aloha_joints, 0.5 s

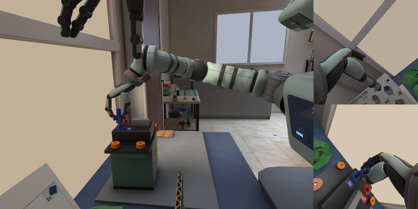R joints 107 45 -69 81 98 -91 79, 638 -56 251, 0 0 -100, 99 17 0, 14, tips 12 25 104, 20 51 105, 6 53 105. L joints 145 86 -94 108 -120 84 -149, 537 240 445, 34 0 -94, -94 0 -34, 81, tips 13 10 103, 18 -89 104, 3 -90 105. Torso joints 181. Base. Camera 426 501 413, 15 -96 -22, -99 -15 -4
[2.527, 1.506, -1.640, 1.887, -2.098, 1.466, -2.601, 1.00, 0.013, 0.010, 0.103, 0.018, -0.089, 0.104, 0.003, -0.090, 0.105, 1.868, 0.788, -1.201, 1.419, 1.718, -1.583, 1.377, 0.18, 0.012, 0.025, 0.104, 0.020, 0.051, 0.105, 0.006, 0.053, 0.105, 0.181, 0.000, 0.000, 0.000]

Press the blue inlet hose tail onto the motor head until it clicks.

[2.526, 1.506, -1.640, 1.887, -2.098, 1.465, -2.601, 1.00, 0.013, 0.010, 0.103, 0.018, -0.089, 0.104, 0.003, -0.090, 0.105, 1.861, 0.794, -1.198, 1.422, 1.714, -1.576, 1.370, 0.01, 0.013, 0.044, 0.098, 0.018, 0.043, 0.101, 0.005, 0.043, 0.100, 0.181, 0.000, 0.000, 0.000]
